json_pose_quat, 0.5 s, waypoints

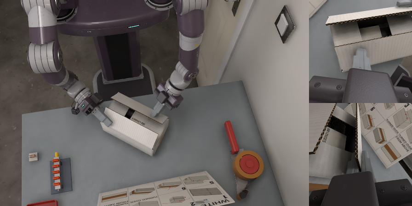R 447 -77 107, 76 59 -28, 58 -41 70, 8. L 453 101 134, 31 -54 -79, -87 -50 0, 0. Base. Camera 895 4 1205, -41 9 -91, 18 98 1
{"right": {"position": [0.447, -0.077, 0.107], "rotation": [0.048, 0.590, 0.542, 0.597], "gripper": 0.008}, "left": {"position": [0.453, 0.101, 0.134], "rotation": [0.164, 0.818, -0.473, 0.282], "gripper": 0.000}, "base": [0.000, 0.000, 0.000]}

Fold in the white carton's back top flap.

{"right": {"position": [0.439, -0.059, 0.168], "rotation": [-0.082, 0.660, 0.500, 0.555], "gripper": 0.012}, "left": {"position": [0.471, 0.107, 0.108], "rotation": [0.168, 0.809, -0.489, 0.279]}}
